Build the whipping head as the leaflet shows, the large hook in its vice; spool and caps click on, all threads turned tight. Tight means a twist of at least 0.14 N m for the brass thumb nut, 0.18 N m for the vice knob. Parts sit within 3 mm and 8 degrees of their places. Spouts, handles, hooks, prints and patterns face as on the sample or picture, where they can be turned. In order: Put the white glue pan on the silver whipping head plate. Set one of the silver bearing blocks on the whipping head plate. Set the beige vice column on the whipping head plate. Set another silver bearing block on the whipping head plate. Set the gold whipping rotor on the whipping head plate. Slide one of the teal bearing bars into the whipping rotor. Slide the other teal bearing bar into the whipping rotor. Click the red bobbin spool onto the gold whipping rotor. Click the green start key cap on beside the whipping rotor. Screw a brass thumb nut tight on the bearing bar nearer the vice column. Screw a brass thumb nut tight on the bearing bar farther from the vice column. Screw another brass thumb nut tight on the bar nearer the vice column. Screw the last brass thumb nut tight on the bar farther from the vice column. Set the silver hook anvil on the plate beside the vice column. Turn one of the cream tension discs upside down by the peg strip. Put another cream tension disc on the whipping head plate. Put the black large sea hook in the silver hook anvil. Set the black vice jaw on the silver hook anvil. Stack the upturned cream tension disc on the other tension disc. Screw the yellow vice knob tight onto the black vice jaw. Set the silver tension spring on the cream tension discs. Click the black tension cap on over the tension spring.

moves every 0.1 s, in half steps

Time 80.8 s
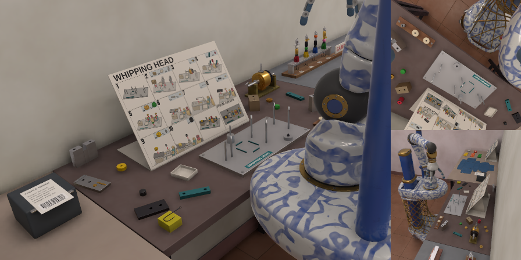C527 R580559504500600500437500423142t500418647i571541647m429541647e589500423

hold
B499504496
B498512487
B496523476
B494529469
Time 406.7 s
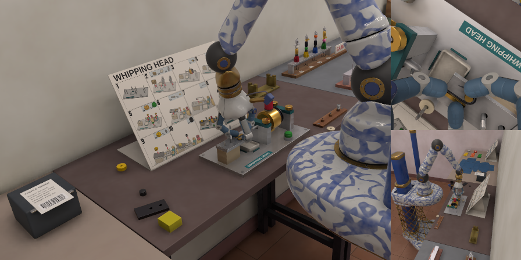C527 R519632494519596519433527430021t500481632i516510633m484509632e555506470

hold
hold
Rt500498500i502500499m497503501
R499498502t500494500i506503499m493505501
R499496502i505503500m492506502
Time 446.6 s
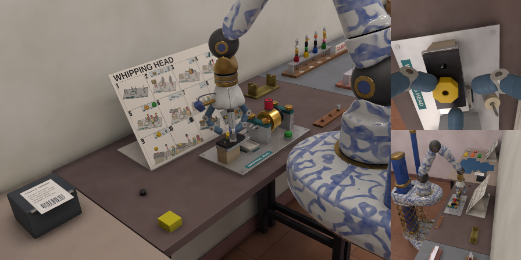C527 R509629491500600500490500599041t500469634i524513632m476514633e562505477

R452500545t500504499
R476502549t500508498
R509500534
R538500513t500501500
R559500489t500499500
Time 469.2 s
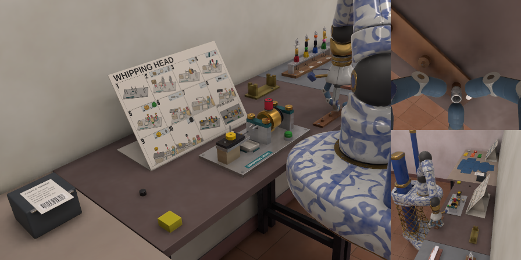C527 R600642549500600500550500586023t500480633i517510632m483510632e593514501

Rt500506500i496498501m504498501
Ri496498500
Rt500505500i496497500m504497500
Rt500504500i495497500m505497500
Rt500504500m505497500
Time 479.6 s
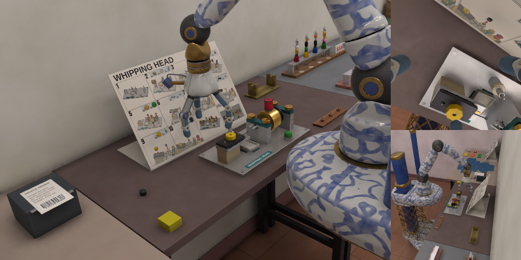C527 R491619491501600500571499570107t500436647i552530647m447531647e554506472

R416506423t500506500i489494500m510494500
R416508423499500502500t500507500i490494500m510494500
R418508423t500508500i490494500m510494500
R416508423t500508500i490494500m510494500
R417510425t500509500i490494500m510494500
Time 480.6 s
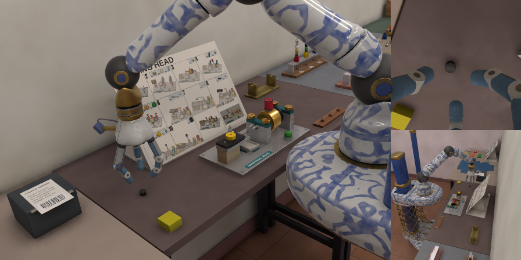C527 R453632455501600500571499570043t500465647i524514647m478513647e524526461

R488540490t500512500i496498500m503498500e482522503
R498522499t500501500i496498499m504498499
R500508500t500503498i491495497m508495497
Rt500504500i499500500m500499500
Rt500504499i498499499m502499499
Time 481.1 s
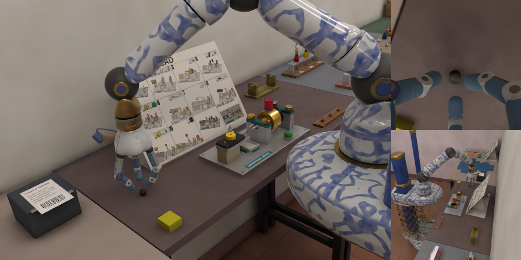C527 R452636455500600500571500570028t500474646i517510645m482510646e521530462

Rt500505499i497498498m504498498
Rt500501501i503501501m498502501
Rt500501500i499500500m501500500
Rt500499501i504502502m495503502
hold
Rt500500501
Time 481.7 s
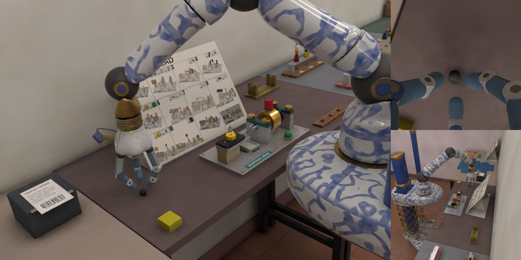C527 R452636455500600500571500570029t500476646i519511646m481511646e521530462

hold
R500502500
R501514498
R501526496
R501532496
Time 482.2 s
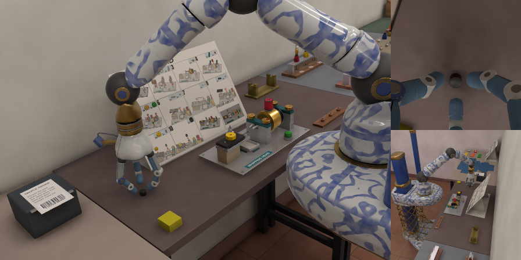C527 R452640454501600500571500570030t500477647i520511646m480512647e520531462

R501528498
R500516500
hold
hold
Rt500503500i498499500m502498500
Rt500506500i496498500m504497500
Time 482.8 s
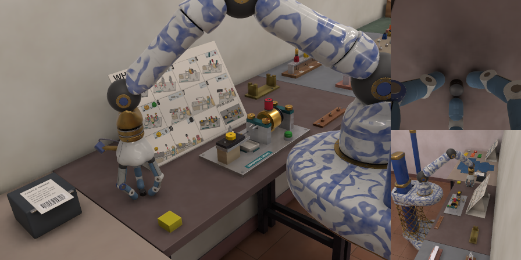C527 R452643454500600500571500570030t500477647i520511646m480512647e518533461

Ri496498500m504497500
Rt500506500i496498500m505498500
Rt500506500i496498500m505498500
Rt500506500i496498500m505497500
Rt500506500i496498500m505497500
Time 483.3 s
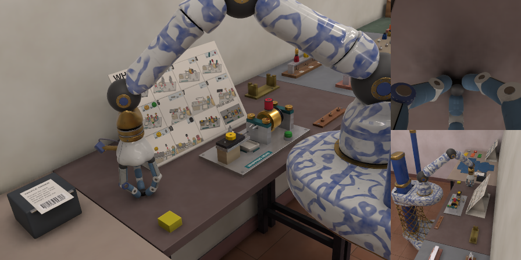C527 R452643454500600500571500570015t500486647i514508647m486508647e519533461

Rt500502499i499499499m502498499
Rt500505497i494497497m506496496
Rt500508495i490494494m510494493
Rt500509495i489493494m512493493
Rm511493494
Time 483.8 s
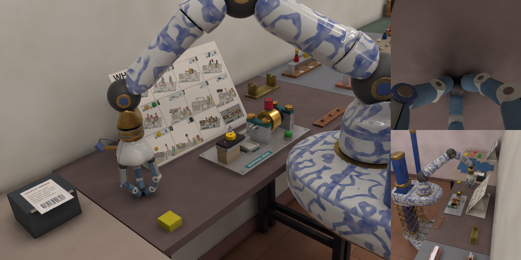C527 R452643454500600500571500570012t500488646i513508646m488508646e518533462

Ri489494494
hold
hold
R502488501500502500500
R505476504
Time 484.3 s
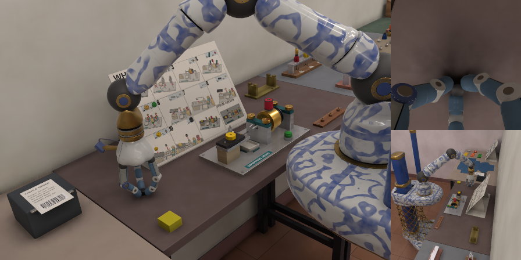C527 R452642454500600500571500570012t500488646i513508646m487508646e519532461

R517468515499506502500
R531466529500510500500
R551470547500514500500
R564474559500516500500
R572476568501518498500
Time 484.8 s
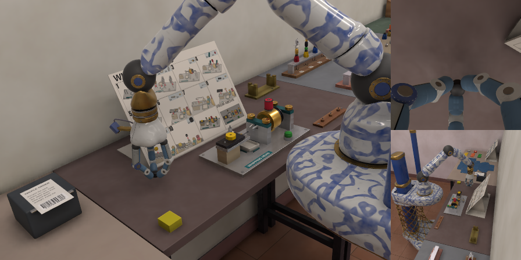C527 R462635463499600500578501563012t500488646i513508646m487508646e528522465

R577478573501518498500e556458530
R579480574501520498500
R581480574499520498500
R579480574501520498500
R579480576501520498500
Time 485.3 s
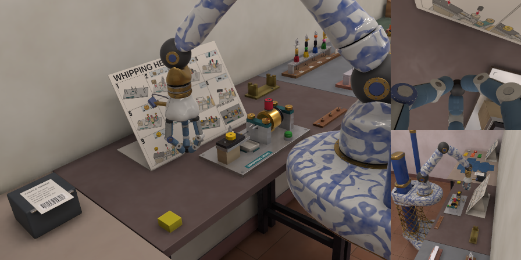C527 R482629483500600500588500548012t500488646i513508646m487508646e543512471

R579480574501518498500
R577480573501518498500
R574482570501518498500m511495494
R571484567500518500500
R563488557498516499500
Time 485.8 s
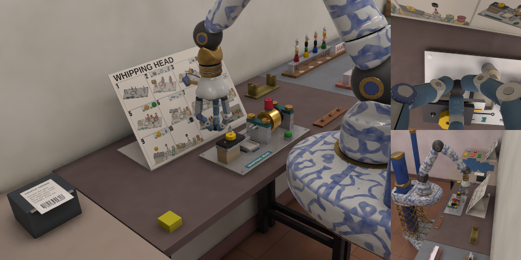C527 R502624502499600500594501533012t500488646i513508646m488508646e555506473

R551492547501512498500
R534498534501508498500
R523502523501506498500e511500513
R513504512
hold
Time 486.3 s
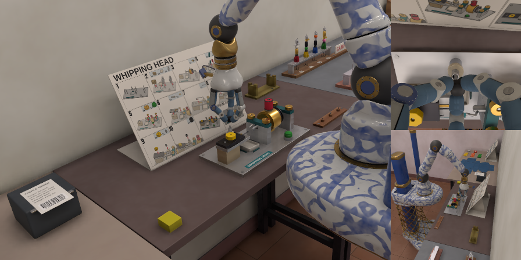C527 R511624510500600500597500526012t500488646i513507646m488508646e560505476

hold
hold
hold
R498504499
R499508498
R499510498
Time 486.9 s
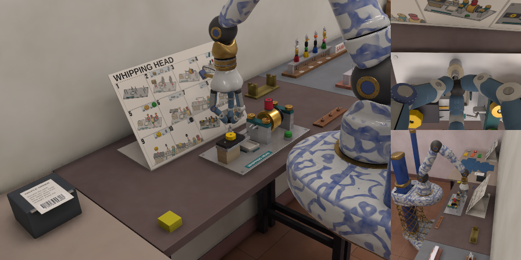C527 R510625510501600500597500526012t500488646i513507646m488508646e559506476

R499508496m510493494
R499508498
R499510498
R500512500
R500510500
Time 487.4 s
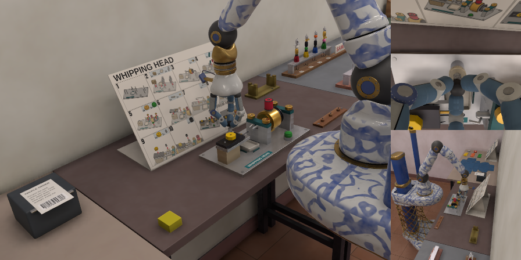C527 R510627509501600500597500526012t500488646i513508646m487508646e558506477

R500510500
R500510500
hold
hold
R501506498t500511495i486492492m514492493
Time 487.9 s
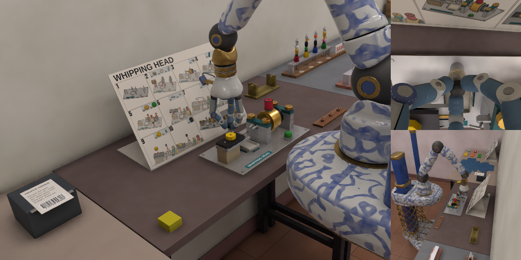C527 R510629509500600500597500526012t500488646i513508646m487508646e557507478

R501510498t500520488i475486482m525486482
R501512498t500528480i466480470m534480470
R501514498i466481470m534480470
R501514498i466482471
R502514501t500526482
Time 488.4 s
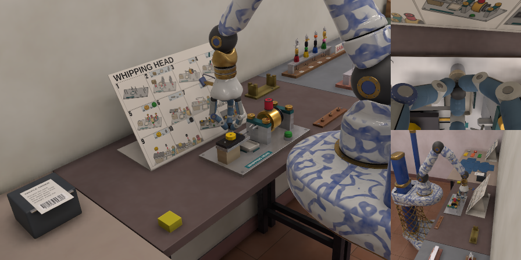C527 R510630509500600500597500526008t500491644i513505644m489509645e556507478

R502514501i465484472m532478471
hold
Rt500526482i466483472m533478471
hold
Rt500524484i468484476m530479474
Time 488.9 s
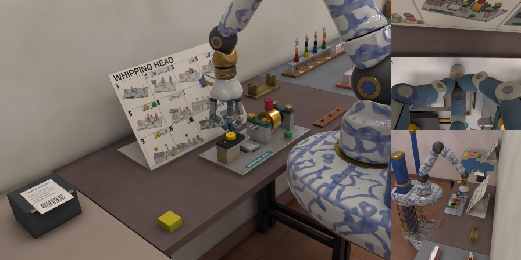C527 R510630509500600500597500526008t500491644i513504644m490509645e556507478

R500504500t500521487i472487480m527481479
R500496500t500519489i474488483m524483482
Rt500517490i476489485m522484484
R500498500t500516491i477490486m520485486
R500498500t500513493i481492489m517487489
Rt500510495i485494492m513490492
Rt500510495i486494493m512491493
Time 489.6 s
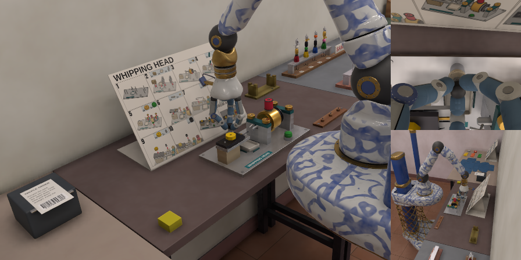C527 R510630509501600500597500526011t500489646i514506646m489509646e556507478

R500498500
R500498500t500510495
R500498500
hold
Ri486493493m512492493
Ri485492492m513491493
Rt500509496i488494494m511493495
Rt500503499i496498498m504498498
Rt500499500i501500500m500500499
Rt500499500i501501500m499500500
Rt500498500i501501500m498501500
Rt500498500i502501500m498501500
Rt500493500i504503500m495502500
Rt500493500i504503500m495501500
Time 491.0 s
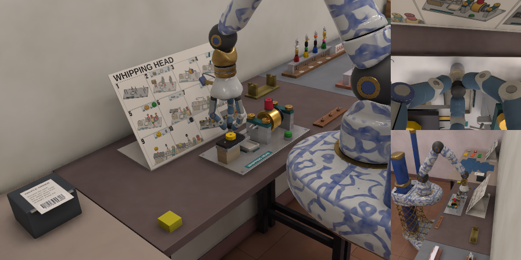C527 R510629509500600500597500526019t500484646i517508646m485511646e556507478

Ri502502500m497500500
Ri500501500
Rt500499500i499501500m499499500
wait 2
R500482500t500494500i505503500m495503500
R502464499t500488500i510506500m490506500
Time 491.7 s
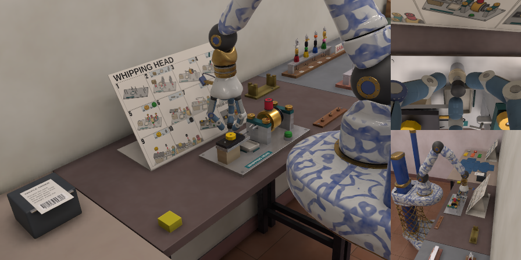C527 R510628509501600500597499526029t500478646i519511646m481511646e557507477

R511442497t500484500i514508500m486508500
R523430498t500483500i515509500m484509500
R536418498t500484500i515508500m485509500
R543412495i510506500m490506500
R547410494500502500500
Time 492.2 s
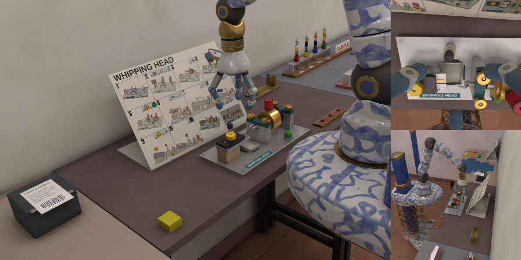C527 R517610508500600500597500526076t500453647i539523646m460523647e569500467

R550412493
R545420494
R539432494
R530452498
R523470498
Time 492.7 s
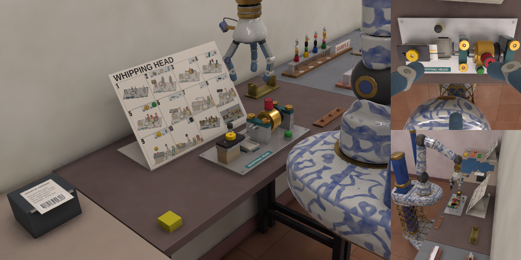C527 R527591507499600500597501525080t500452647i541524646m459524646e582496454

R513486499
hold
hold
hold
hold
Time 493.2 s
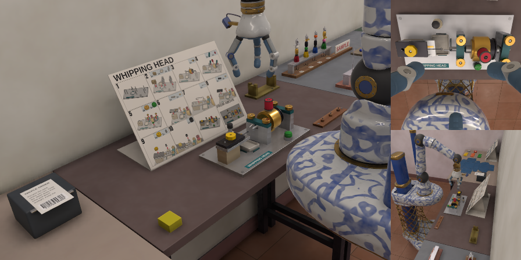C527 R529589507500600500597500525080t500452647i541524646m459524646e583496453

hold
hold
hold
hold
hold
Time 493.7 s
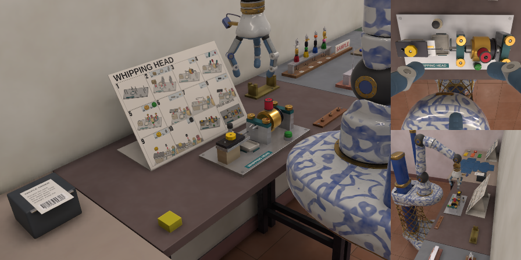C527 R529589507500600500597500525080t500452647i541524646m459524646e583496453

hold
hold
hold
hold
hold
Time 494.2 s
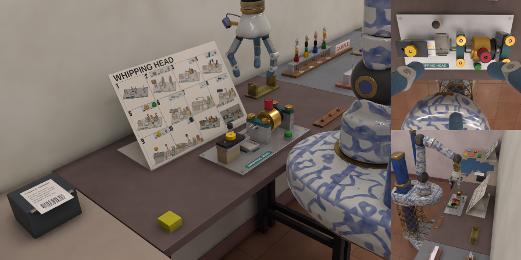C527 R529589507500600500597500525080t500452647i541524646m459524646e583496453

done
